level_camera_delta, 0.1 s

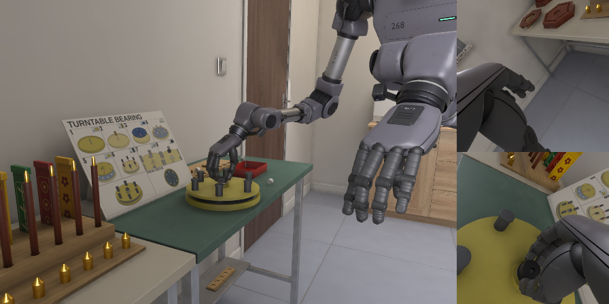R -13 287 1040, -1 100 1, -86 0 -51, 24, tips 15 29 124, 22 67 125, 5 68 125, -12 63 122, -32 63 109. L 213 156 451, 0 100 0, 79 0 61, 96, tips 15 12 123, 26 -105 124, 5 -106 125, -16 -106 122, -40 -102 103. Base. Camera 360, 0 19 98, 100 -1 0

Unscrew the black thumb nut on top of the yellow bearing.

R500500501499443499485t502523492i499486496m500492498r500500500l500500500 L500500500500500500500 B500500500
